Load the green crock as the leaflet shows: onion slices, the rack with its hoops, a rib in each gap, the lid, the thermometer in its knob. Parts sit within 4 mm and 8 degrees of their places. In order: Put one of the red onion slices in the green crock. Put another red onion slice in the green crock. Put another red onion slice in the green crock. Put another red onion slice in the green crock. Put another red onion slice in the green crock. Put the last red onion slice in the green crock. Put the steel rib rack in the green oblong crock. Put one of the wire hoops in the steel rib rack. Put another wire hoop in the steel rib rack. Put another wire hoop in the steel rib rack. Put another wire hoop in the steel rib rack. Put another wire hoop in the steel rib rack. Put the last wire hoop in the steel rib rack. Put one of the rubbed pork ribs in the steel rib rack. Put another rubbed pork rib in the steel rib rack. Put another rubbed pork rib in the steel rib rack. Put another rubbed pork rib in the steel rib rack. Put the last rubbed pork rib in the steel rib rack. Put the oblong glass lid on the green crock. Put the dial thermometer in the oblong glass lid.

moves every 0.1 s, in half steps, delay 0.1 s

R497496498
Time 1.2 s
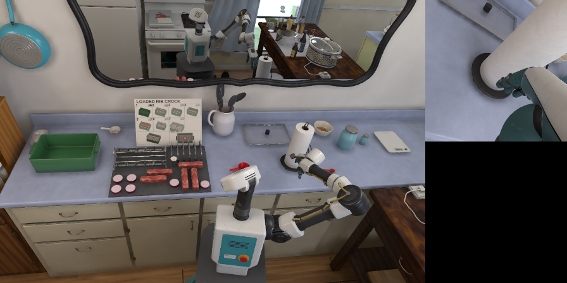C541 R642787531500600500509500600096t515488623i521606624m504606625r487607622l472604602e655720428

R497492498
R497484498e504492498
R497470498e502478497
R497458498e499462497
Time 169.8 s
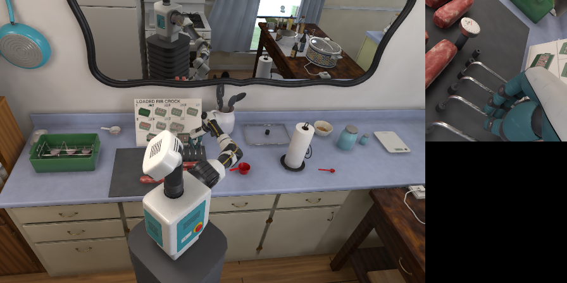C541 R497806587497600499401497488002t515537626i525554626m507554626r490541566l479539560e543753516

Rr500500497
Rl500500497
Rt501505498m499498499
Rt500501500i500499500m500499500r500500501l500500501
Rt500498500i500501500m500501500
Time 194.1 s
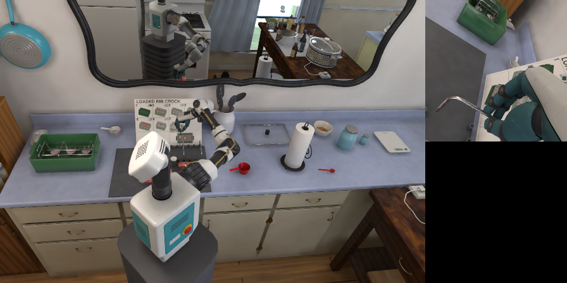C541 R475774587483599501402483506001t515539625i524554626m507556625r490541560l478541554e538744516

hold
hold
hold
R499496497
B501501501
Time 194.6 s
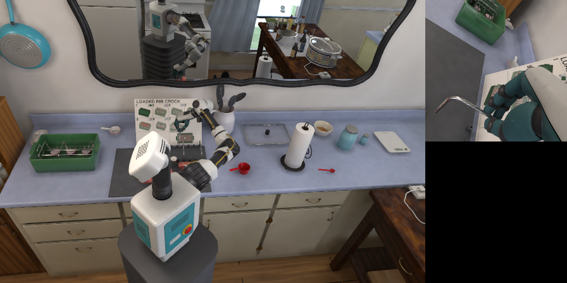C541 R474774587483599501402483506001t515539625i524554626m507556625r490541560l478541554e537744516

B505505503
B512510507
R492496497500500500500 B519515510
R488498499t500505498 B524520514
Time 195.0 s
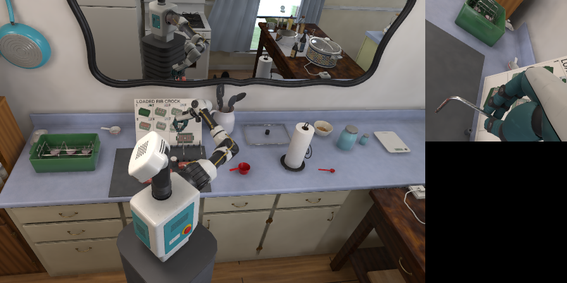C541 R471774587482598501402482505001t515539625i524554626m507556625r490541560l478541554e533744516

B529526517
B534530520
B539533523
B543537526
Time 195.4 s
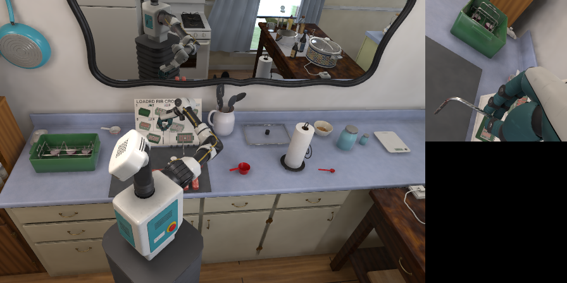C541 R446774588483598500402483500001t514538624i524554626m507556625r490541560l478541554e513745520

B546540527
B548542529
B549543529
B551545530
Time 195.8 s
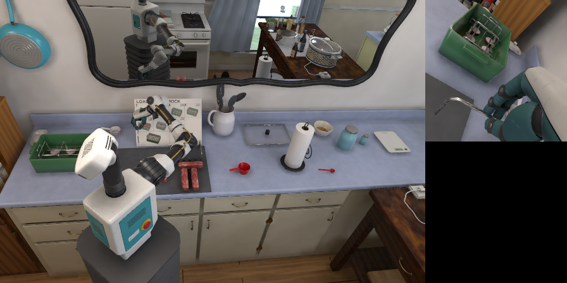C541 R407774586483598499402483493001t514538624i524554626m507556625r490541560l478541554e480744524

B550544530
B550544530
B548542529
B545539527
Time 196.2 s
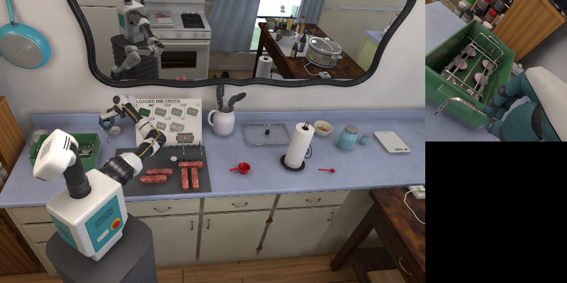C541 R359774579483599497403483483001t514538624i524554626m507556625r490541560l478541554e432745524

B543537526
B538533522
B534530520
B530526518
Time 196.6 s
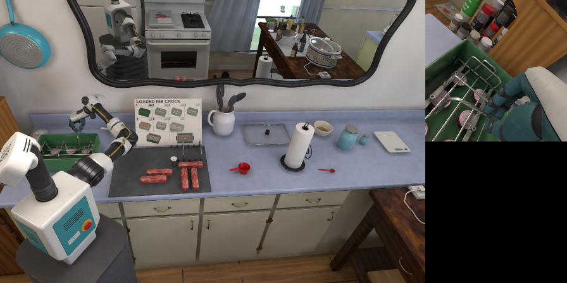C541 R327774573483599496404483477001t514538624i524554626m507556625r490541560l478541554e409744523

B525521515
B518515511
B512511507
B506505503
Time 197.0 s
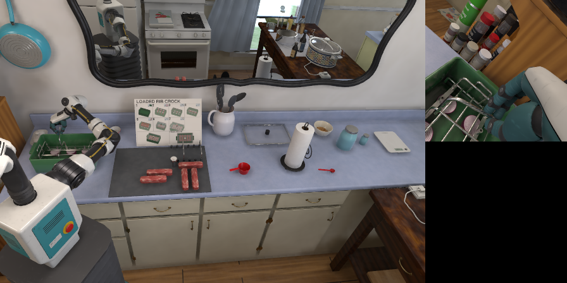C541 R306774567484599495405483473001t514538624i524554626m507556625r490541560l478541554e390744521

hold
hold
hold
hold
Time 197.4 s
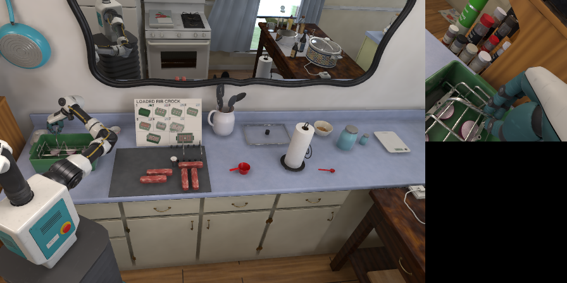C541 R304774566483598495406483472001t514538624i524554626m507556625r490541560l478541554e388744520

hold
hold
hold
hold
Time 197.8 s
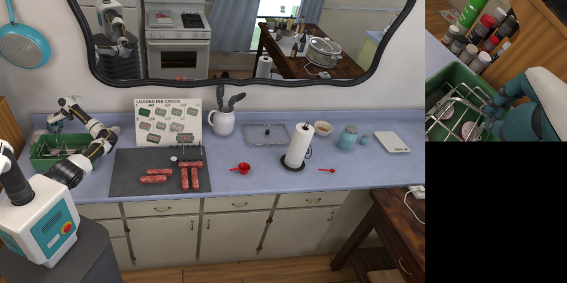C541 R303774566483598495406483472001t514538624i524554626m507556625r490541560l478541554e387745520

hold
hold
R482496490500506500500
R465500483500514500500
